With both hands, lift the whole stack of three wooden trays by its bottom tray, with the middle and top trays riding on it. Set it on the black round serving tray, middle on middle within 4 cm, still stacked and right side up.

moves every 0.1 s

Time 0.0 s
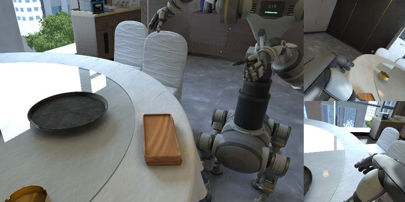C527 R505548524453586482465500594081t513490603i518589604m503590605r489590602l476588586e529478579 L581569451407535492492500600080t513510603i518411604m503411605r489410602l476412586e680605486

hold
Lt504497501i501497499m500499500
Lt524483502i503488495m500491499r499497499
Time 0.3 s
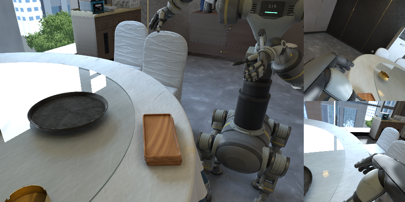C527 R505548524453586482465500594081t513490603i518589604m503590605r489590602l476588586e529478579 L581569451407535492492500600080t513510604i518410604m503410605r489410602l476412586e680605486

Lt544455492i507476485m501476492r497486494l496496497
R500500500 Lt542431475i509471477m501468486r494476487l490490492
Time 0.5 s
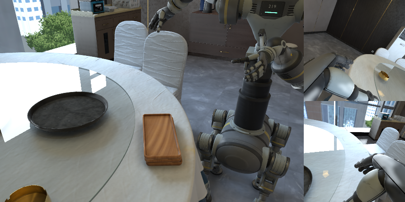C527 R505548524453586482465500594081t513490603i518589604m503590605r489590602l476588586e529478579 L581569451407535492492500600080t527501605i520404602m503405605r489408602l476412586e680605486

Lt524437470i508479482m501472483r493473481l488485486
Lt503458477m501483485r495481484l488487486
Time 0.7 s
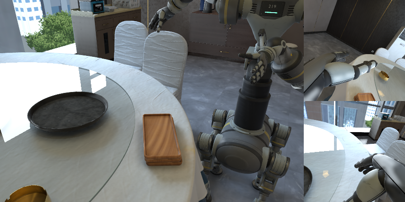C527 R505548524453586482465500594081t513490603i518589604m503590605r489590602l476588586e529478579 L581569451407535492492500600055t564448585i527382584m504378593r484386590l468404580e680605486

Lt496480487i502495494m501490489r497489488l491493490
Lt494491495l494497495
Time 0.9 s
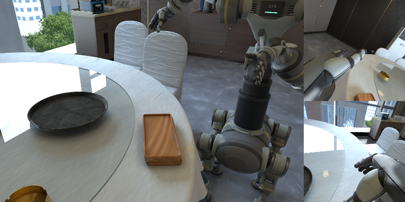C527 R505548524453586482465500594081t513490603i518589604m503590605r489590602l476588586e529478579 L581569451407535492492500600043t561431575i529379581m505370585r482377581l462397572e680605486

Lt497496498
R500501496500498499500 L499501500502500501500e501499497
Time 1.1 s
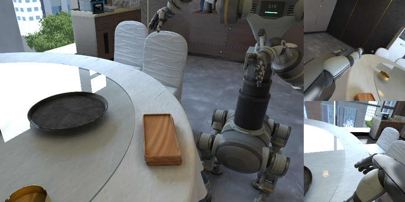C527 R505548524453586482465500594081t513490603i518589604m503590605r489590602l476588586e529478579 L581569451407535492492500600041t558427573i529378579m505368581r481376578l459397570e680605486

R499504490500494496500 L498503500506500504500e503497492
R498506483501490494500 L497505499509499506500e503498494
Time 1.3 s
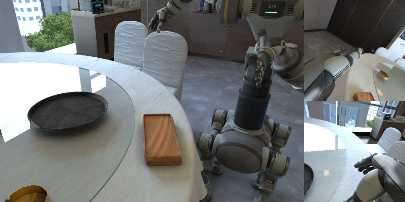C527 R505549522456588480461501592081t513490603i518589604m503590605r489590602l476588586e528478578 L580570451406533494492495600041t558427573i529378579m505368581r481376578l459396569e681605484

R498508478501487493500 L495505499512499508500
R497509475500486492500 L494506500514500509500e499501505
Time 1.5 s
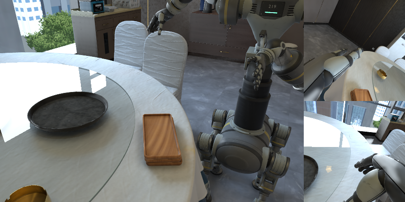C527 R505550518461589479455502589081t513490603i518589604m503590605r489590602l476588586e527479576 L580570451405530495491489599041t558427573i529378579m505368581r481375578l459396569e681605485

R497509475500485491500 L494507500514500509500e502499499
R497509475501485491500 L495507499514500508500e502500499
